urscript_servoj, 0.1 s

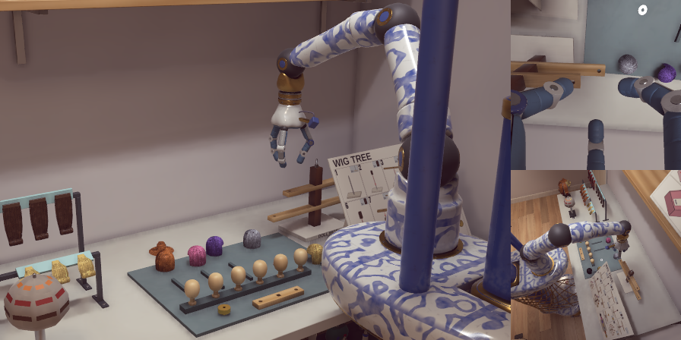R joints 35 44 42 84 -30 63 -53, 585 -75 246, 1 2 -100, 41 91 2, 52, tips 0 -34 147, 29 17 147, -30 17 147. Torso joints 589. Base. Camera -736 963 747, 78 -55 -30, -58 -82 1
servoj([0.6147, 0.7722, 0.7338, 1.4650, -0.5313, 1.1054, -0.9307])
rq_move(162)
set_thumb([0.000, -0.034, 0.147])
set_index([0.029, 0.017, 0.147])
set_middle([-0.030, 0.017, 0.147])
set_torso([0.589])
set_base([0.000, 0.000, 0.0000])

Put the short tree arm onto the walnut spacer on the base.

servoj([0.5895, 0.6982, 0.7084, 1.6293, -0.4885, 0.9990, -0.7174])
rq_move(161)
set_base([0.000, 0.000, -0.0002])
